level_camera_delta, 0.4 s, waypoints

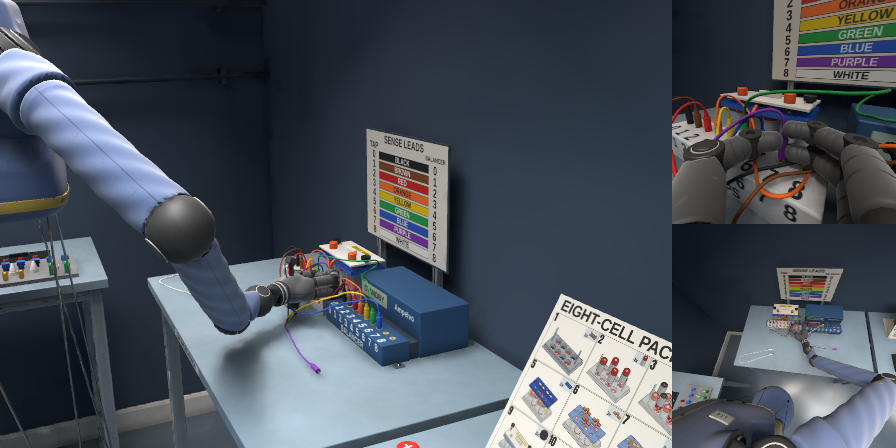R -36 605 1773, 63 5 78, 78 1 -63, 1, tips 0 -13 159, 15 8 161, -15 12 161. Base. Camera 690, -1 25 97, 100 2 0

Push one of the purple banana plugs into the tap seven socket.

R498515500499500500499t500516489i500487492m500485492 B500500500
